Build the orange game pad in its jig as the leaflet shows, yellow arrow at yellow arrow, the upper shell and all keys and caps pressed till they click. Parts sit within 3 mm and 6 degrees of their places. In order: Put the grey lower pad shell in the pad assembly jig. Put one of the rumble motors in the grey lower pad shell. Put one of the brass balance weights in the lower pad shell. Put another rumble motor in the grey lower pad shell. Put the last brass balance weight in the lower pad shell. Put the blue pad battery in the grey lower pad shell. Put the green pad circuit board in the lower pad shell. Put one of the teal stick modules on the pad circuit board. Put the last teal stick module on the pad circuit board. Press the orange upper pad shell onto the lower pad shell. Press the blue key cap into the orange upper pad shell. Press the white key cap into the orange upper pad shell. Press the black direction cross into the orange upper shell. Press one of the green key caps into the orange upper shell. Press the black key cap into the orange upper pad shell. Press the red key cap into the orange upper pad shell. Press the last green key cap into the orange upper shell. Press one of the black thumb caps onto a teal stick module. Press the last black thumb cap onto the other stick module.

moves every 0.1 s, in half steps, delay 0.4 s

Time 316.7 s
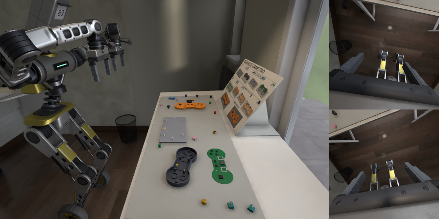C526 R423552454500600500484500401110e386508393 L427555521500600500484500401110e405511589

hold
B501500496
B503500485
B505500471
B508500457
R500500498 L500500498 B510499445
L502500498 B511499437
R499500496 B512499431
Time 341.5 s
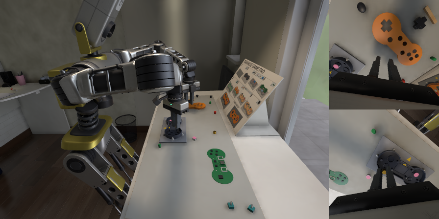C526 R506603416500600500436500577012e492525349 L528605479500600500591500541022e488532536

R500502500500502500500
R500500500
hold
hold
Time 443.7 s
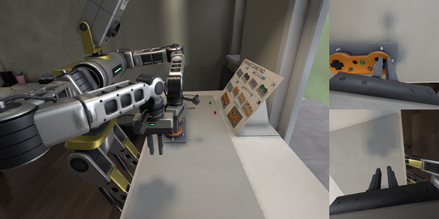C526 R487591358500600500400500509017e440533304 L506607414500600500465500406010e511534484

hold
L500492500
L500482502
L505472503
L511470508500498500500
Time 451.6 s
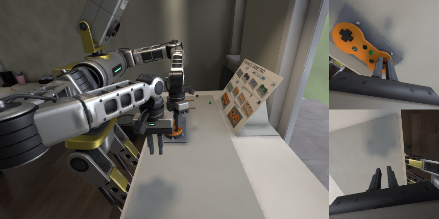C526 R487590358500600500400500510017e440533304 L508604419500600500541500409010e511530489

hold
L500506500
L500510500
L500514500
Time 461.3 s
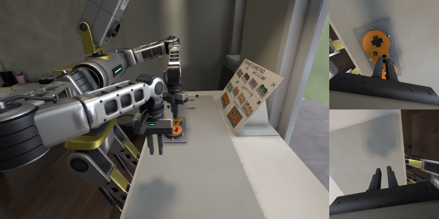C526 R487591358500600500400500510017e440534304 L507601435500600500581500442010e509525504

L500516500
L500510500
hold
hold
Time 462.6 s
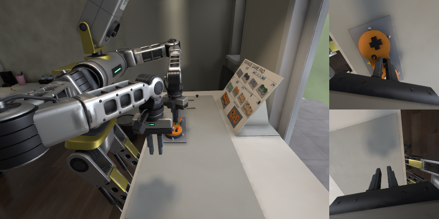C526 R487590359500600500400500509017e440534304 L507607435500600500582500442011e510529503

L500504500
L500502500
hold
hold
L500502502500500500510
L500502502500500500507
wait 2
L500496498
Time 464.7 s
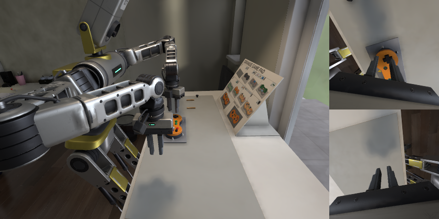C526 R487591358500600500400500510017e440533304 L505600451500600500582500442031e503525520

L488500599
L491504576
L493510551
L496518529
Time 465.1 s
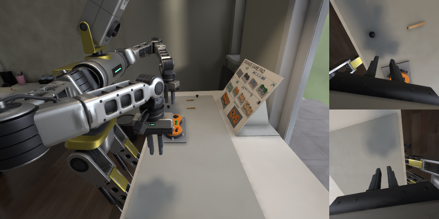C526 R487591359500600500400500510017e440533304 L500600480500600499582499442031e484528545

L499530510
L500532502
L502524500
L500514500
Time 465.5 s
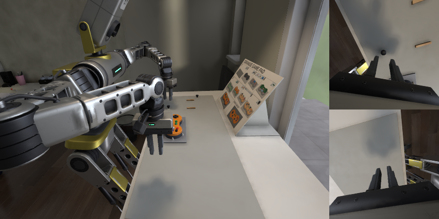C526 R487591359500600500400500510017e440533304 L498602495500600499581500442031e465533557

hold
L500500500
hold
hold
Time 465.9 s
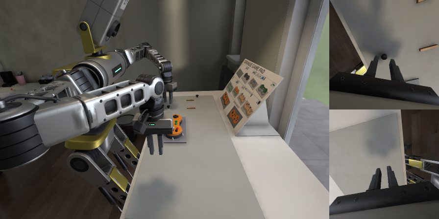C526 R487591358500600500400500510017e440533304 L498608495500600500581500442031e465535557

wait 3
L502506500
L502512500
L500520500
L500526502
L502522500
L500516500
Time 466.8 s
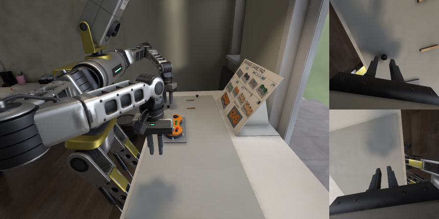C526 R487591359500600500400500509017e440533304 L498608495500600500582500442031e465535557

hold
L500502500500500500468
hold
hold
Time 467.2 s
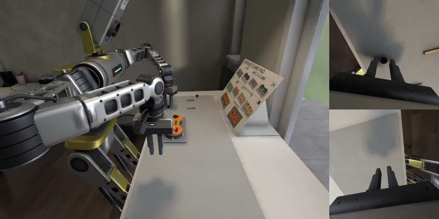C526 R487591359500600500400500509017e440533304 L499613496500600500582500442031e467536557

hold
L500498500
L500488500
L500472498
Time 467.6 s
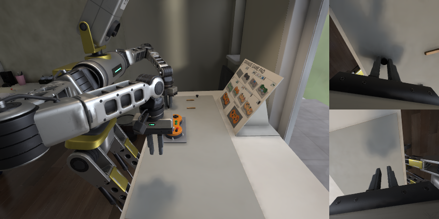C526 R487591358500600500400500510017e440533304 L499614496500600500582500442018e467537556

L500450486
L502430469e519472489
L504430445e549458473
L503442421e576456453
L503464398e599454427
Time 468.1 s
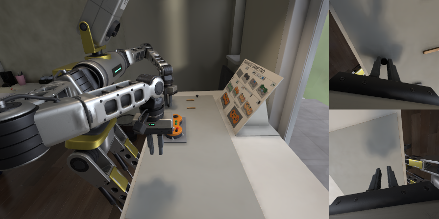C526 R487591359500600500400500510017e440533304 L499611495500600500582500442018e466536557

L505484384e606460406
L507496378e599472391
L505500378e585480387
L504502386
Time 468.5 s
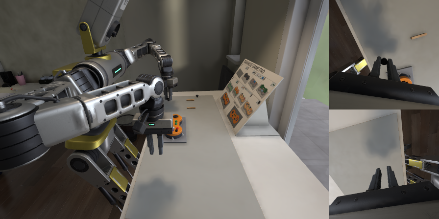C526 R487590359500600500400500510017e440533304 L499597484500600500581500442018e476528551

L504502400
L505502426
L505504451
L502512475
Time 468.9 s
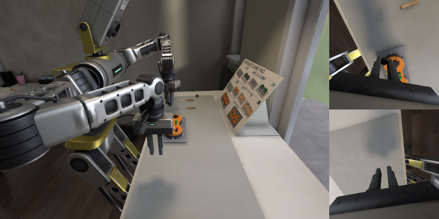C526 R487591358500600500400500510017e440533304 L500595458500600501582501442018e498521527

L501516492
L500516500
L500512500
L500506500
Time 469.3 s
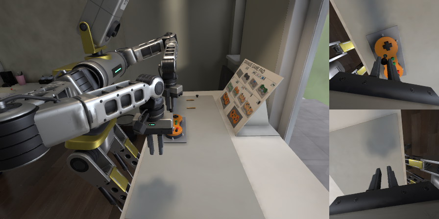C526 R487591358500600500400500509017e440533304 L501595441500600501581500442018e506521510

hold
hold
hold
hold
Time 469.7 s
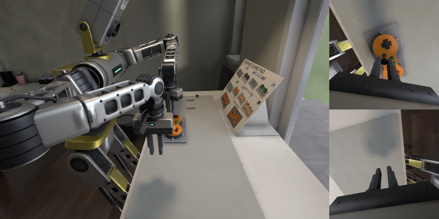C526 R487591359500600500400500509017e440533304 L501598440500600500582500442018e507523509

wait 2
L500504500
L500508502
L502514502
L502520500
L500522498
L498520500
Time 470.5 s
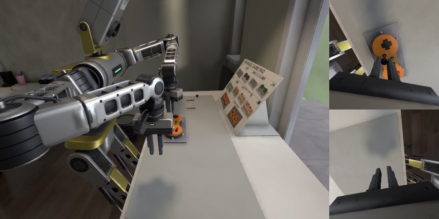C526 R487591358500600500400500510017e440533304 L501599440500600500582500442018e507523509

L500516500
L500510500
hold
L500504500
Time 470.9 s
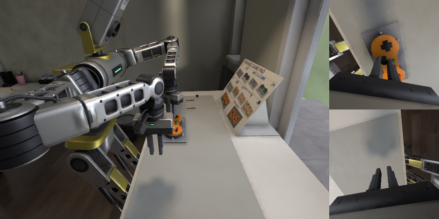C526 R487591358500600500400500510017e440533304 L501603440500600500582500442018e508525508

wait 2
L500508500
L500514500
L500518500e502502498
L500522500
hold
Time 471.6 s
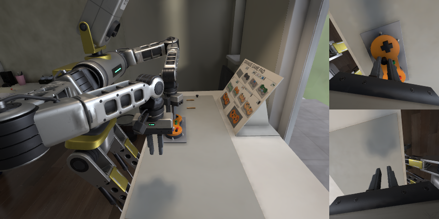C526 R487591359500600500400500510017e440533304 L501605440500600500582500442018e508527508

L500520502
L500516502
L500510502
L500506502
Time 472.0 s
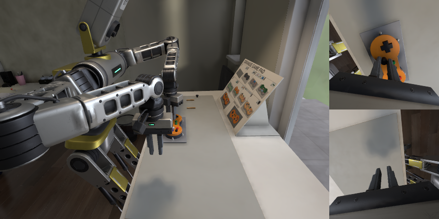C526 R487591359500600500400500509017e440534304 L502605440501600500582500442018e508526508

L500502502
hold
L500502502
hold
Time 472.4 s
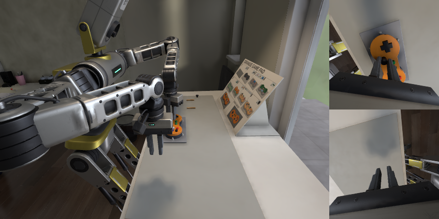C526 R487591358500600500400500510017e440534304 L502605440500600500581500442018e508526508

hold
L500502502500500500510
L500502502500500500508
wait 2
L500494500
L500486500
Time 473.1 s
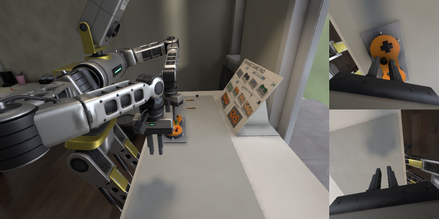C526 R487591358500600500400500510017e440534304 L502605440500600500582500442027e508526508

L500478502
L503470506
L511474521
L522486541
L534496564500500500506
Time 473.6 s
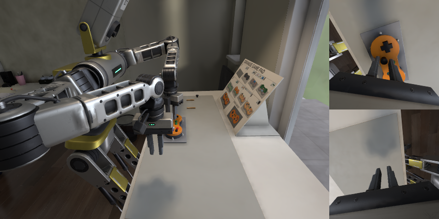C526 R487591359500600500400500510017e440534304 L502604440500600500582500442026e508525508

L545500586
L553500601e452504588
L556500607e447502580
L556500607
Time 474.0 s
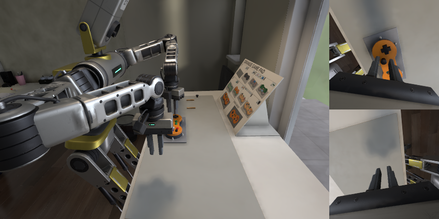C526 R487591358500600500400500510017e440534304 L504599445500600500581500442026e505523514

L556502607
L556500607
L556500607
L556500607
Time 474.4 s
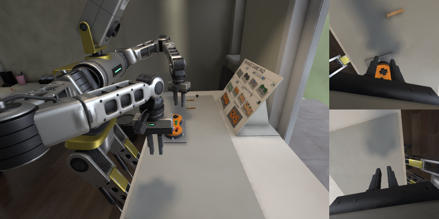C526 R487590359500600500400500510017e440533304 L515598466500600499581500442032e495524533

L556500609
L556500609e480504515
L558500607
L555500601
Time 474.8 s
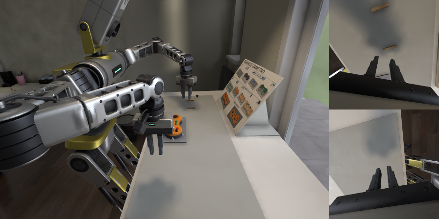C526 R487591359500600500400500510017e440533304 L527599490500600499582500442032e484528546

L550500594
L541506577
L530514554
L519526532
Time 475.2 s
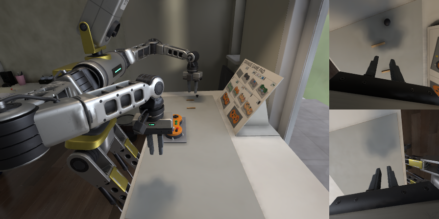C526 R487591358500600500400500510017e440533304 L540599514500600499582500442032e478530550

L508536513
L503536504
L500526500
L500514500
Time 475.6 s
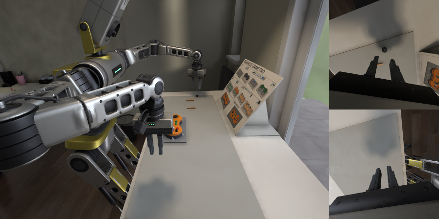C526 R487591359500600500400500510017e440533304 L548600531500600499582500442032e480532549

L500506500
hold
hold
hold
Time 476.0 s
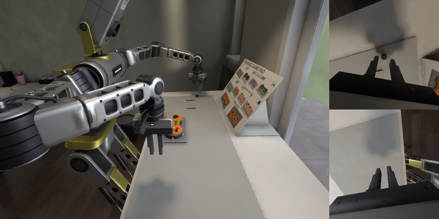C526 R487591359500600500400500510017e440533304 L550607533500600500581500442032e481534548

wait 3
L500506498
L500512498
L500522500
L502526500
L502524500e511500492
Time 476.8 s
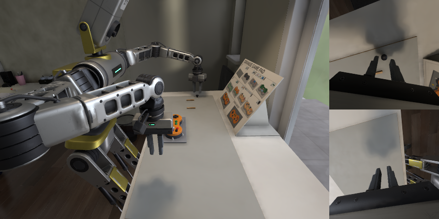C526 R487591359500600500400500509017e440533304 L550608533500600500582500442032e481535548

L500516500e507496495
Le502502500
L498502500500500500468
hold
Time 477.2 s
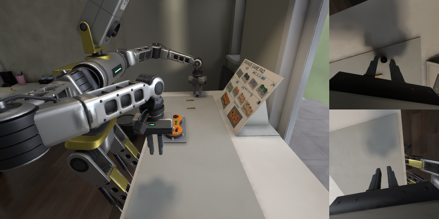C526 R487591359500600500400500509017e440533304 L550612533500600500582500442032e482536548

hold
hold
L500498500
L500488500
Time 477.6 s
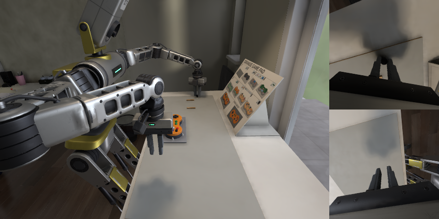C526 R487591359500600500400500510017e440534304 L550614533500600500581500442018e483536547

L500472498
L496448486
L488430471
L474430449
L465442428
L458464409
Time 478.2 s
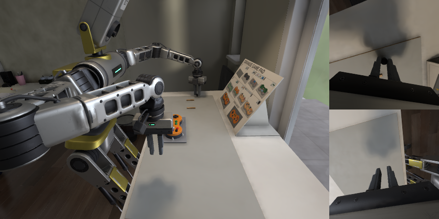C526 R487591359500600500400500510017e440534304 L550611533500600500581500442018e482535548

L453484396e507484493
L450496390e516482486
L447500388
L447500388
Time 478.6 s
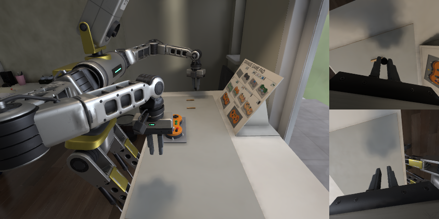C526 R487591359500600500400500510017e440534304 L545597522501600500581500442018e479530550

L449500388
L449500388
L447500388e550480442
L448502390e551478434
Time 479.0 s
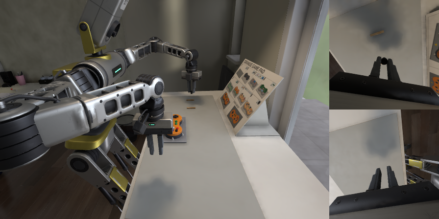C526 R487591358500600500400500510017e440533304 L534595498500600500582500442018e482527547

L450500390
L450500390
L448500390
L448500390e542490397
